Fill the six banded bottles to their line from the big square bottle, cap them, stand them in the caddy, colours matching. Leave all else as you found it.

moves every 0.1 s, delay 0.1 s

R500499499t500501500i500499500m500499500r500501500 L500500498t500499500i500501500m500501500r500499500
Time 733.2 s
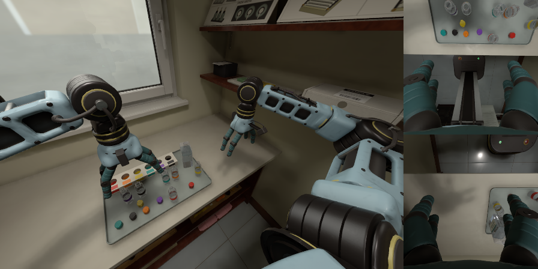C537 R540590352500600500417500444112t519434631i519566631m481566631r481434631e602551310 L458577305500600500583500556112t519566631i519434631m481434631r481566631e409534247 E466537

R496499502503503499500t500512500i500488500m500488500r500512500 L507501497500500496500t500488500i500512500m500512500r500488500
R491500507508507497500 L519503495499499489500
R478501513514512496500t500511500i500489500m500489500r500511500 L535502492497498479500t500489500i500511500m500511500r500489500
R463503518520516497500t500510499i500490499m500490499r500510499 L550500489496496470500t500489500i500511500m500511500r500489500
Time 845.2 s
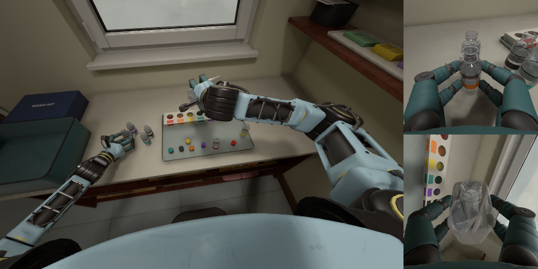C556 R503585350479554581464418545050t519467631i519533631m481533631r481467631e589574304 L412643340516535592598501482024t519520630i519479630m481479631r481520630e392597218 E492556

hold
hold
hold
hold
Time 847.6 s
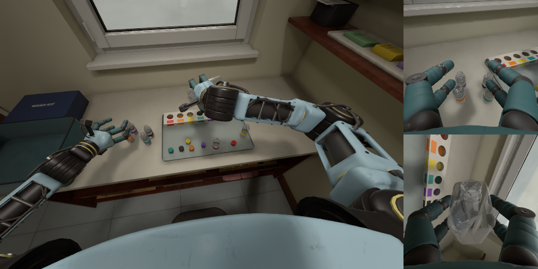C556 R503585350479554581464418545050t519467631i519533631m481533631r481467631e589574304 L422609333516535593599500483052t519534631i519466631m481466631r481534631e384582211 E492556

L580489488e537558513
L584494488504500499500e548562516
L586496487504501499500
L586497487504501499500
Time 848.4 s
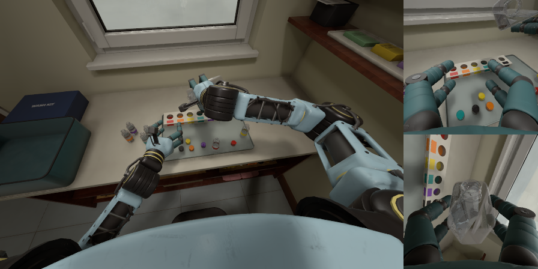C556 R503585350479554581464418545050t519467631i519533631m481533631r481467631e588574305 L477605325514526595599500485052t519534631i519466631m481466631r481534631e420616218 E492556

L579510487503501500500e561510499
L571524488503501499500e548504496
L559541489503501499500e533500493
L547558491503502499500e521499494
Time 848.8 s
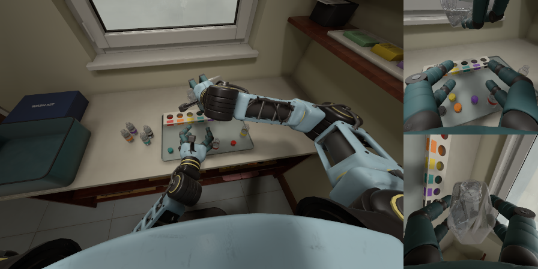C556 R502585350479554581464418545050t519467631i519533631m481533631r481467631e588574305 L503609322514523596599500486052t519534631i519466631m481466631r481534631e441621218 E492556

L536567492502502500500e513500498
L528567493501502500500e509500503
L521559494501501500500
L515545495
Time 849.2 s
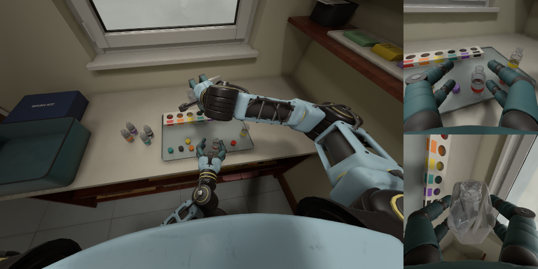C556 R502585350479554581464418545050t519467631i519533631m481533631r481467631e588574305 L515630320514519597599500485052t519534631i519466631m481466631r481534631e448621217 E492556

L510531496
hold
L502507498
hold
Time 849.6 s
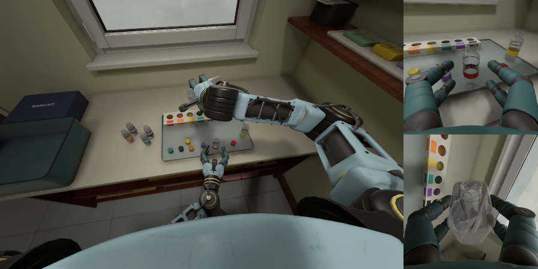C556 R502585350479554581464418545050t519467631i519533631m481533631r481467631e588574304 L519640319515519597599500485052t519534631i519466631m481466631r481534631e450621220 E492556

hold
hold
hold
L499499499
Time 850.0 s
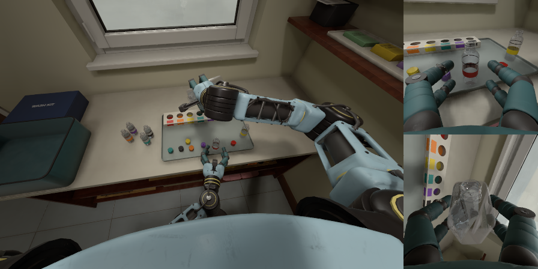C556 R502585350479554581464418545050t519467631i519533631m481533631r481467631e588574304 L519640319515519597599500485052t519534631i519466631m481466631r481534631e450621220 E492556

hold
hold
hold
hold
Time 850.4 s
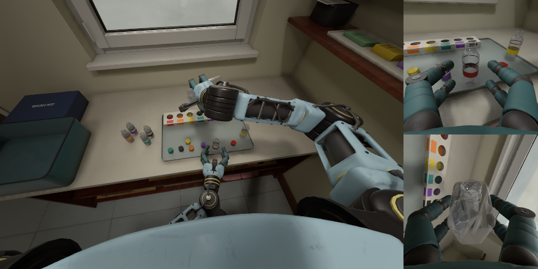C556 R502585350479554581464418545050t519467631i519533631m481533631r481467631e588574304 L519640319515519597599500485052t519534631i519466631m481466631r481534631e450621220 E492556

hold
hold
hold
hold
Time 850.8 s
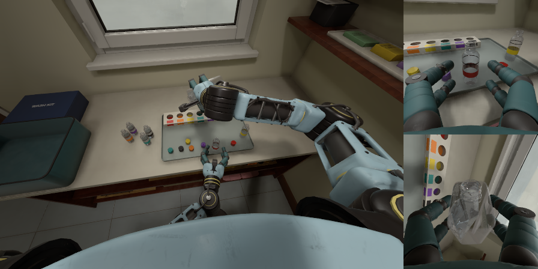C556 R502585350479554581464418545050t519467631i519533631m481533631r481467631e588574304 L519640319515519597599500485052t519534631i519466631m481466631r481534631e450621220 E492556

hold
hold
hold
hold
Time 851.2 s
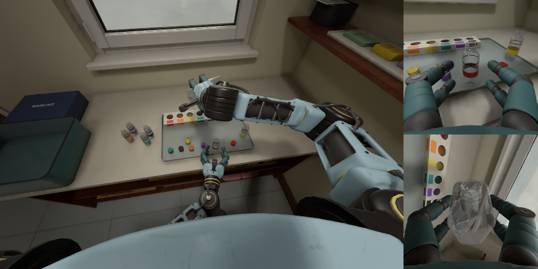C556 R502585350479554581464418545050t519467631i519533631m481533631r481467631e588574304 L519640319515519597599500485052t519534631i519466631m481466631r481534631e450621220 E492556

hold
hold
hold
hold
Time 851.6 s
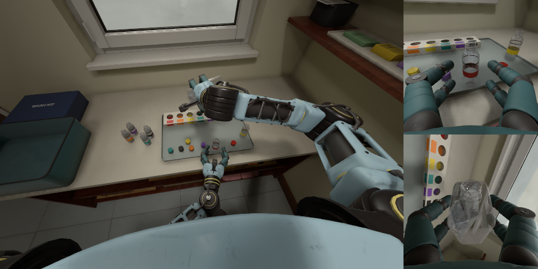C556 R502585350479554581464418545050t519467631i519533631m481533631r481467631e588574304 L519640319515519597599500485052t519534631i519466631m481466631r481534631e450621220 E492556

hold
hold
hold
hold
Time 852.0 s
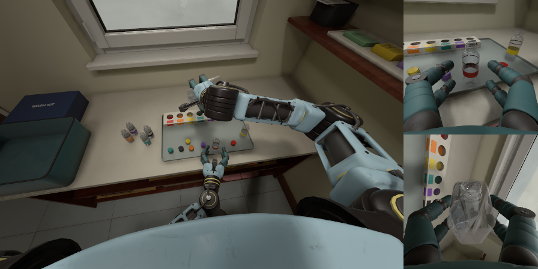C556 R502585350479554581464418545050t519467631i519533631m481533631r481467631e588574304 L519640319515519597599500485052t519534631i519466631m481466631r481534631e450621220 E492556

hold
hold
hold
hold
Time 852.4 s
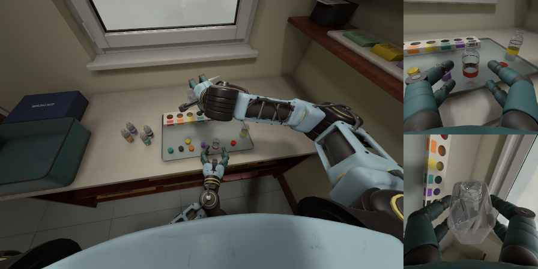C556 R502585350479554581464418545050t519467631i519533631m481533631r481467631e588574304 L519640319515519597599500485052t519534631i519466631m481466631r481534631e450621220 E492556

hold
hold
hold
hold
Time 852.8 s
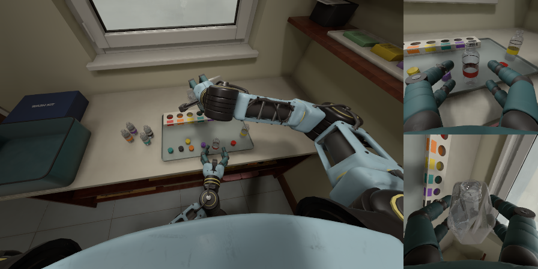C556 R502585350479554581464418545050t519467631i519533631m481533631r481467631e588574304 L519640319515519597599500485052t519534631i519466631m481466631r481534631e450621220 E492556

hold
hold
hold
hold
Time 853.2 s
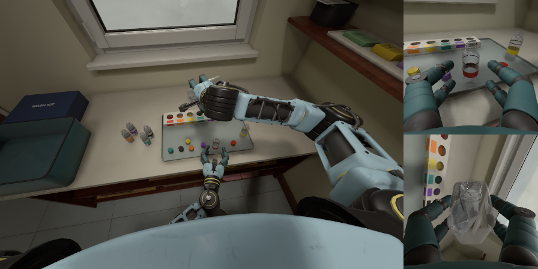C556 R502585350479554581464418545050t519467631i519533631m481533631r481467631e588574304 L519640319515519597599500485052t519534631i519466631m481466631r481534631e450621220 E492556

hold
hold
hold
hold
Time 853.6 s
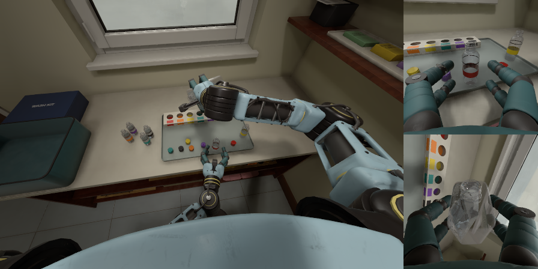C556 R502585350479554581464418545050t519467631i519533631m481533631r481467631e588574304 L519640319515519597599500485052t519534631i519466631m481466631r481534631e450621220 E492556

L500500501t500498499i500501500m500501500r500499500
L501501509t500495499i500505500m500505500r500495500
L502503517t500495500
L503504521m500505500r500495500
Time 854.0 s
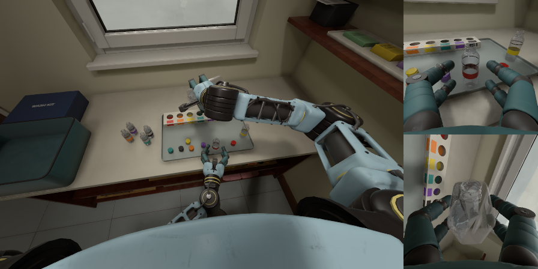C556 R502585350479554581464418545050t519467631i519533631m481533631r481467631e588574305 L519641321515519597599500485047t519531631i519468631m481468631r481532631e450621220 E492556

L502504521t500496499i500506499m500506499r500494499
L502503513t500499500i500501500m500501500r500499500
L500501506m500501500
Lr500501501
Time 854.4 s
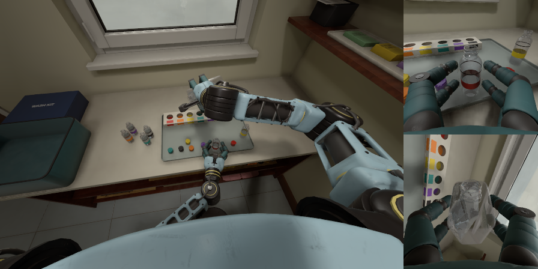C556 R502585350479554581464418545050t519467631i519533631m481533631r481467631e588574304 L520642327515519597599500485039t519528631i519472630m481472631r481528630e453621225 E492556

hold
hold
hold
hold
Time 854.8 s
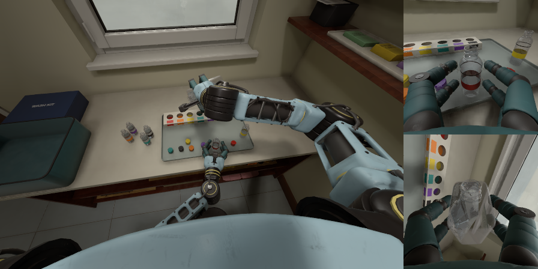C556 R502585350479554581464418545050t519467631i519533631m481533631r481467631e588574304 L520642327515519597599500485041t519528631i519471631m481472631r481529631e453621226 E492556

L500500499
hold
L500500500
hold
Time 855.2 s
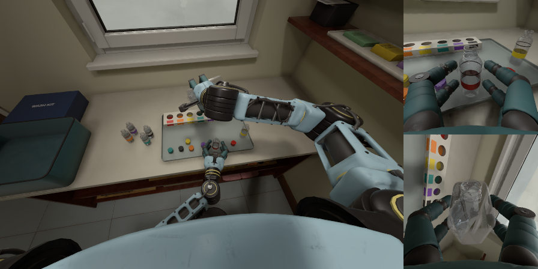C556 R502585350479554581464418545050t519467631i519533631m481533631r481467631e588574304 L520642327515519597599500485041t519528631i519471631m481472631r481529631e453621226 E492556

hold
hold
hold
hold
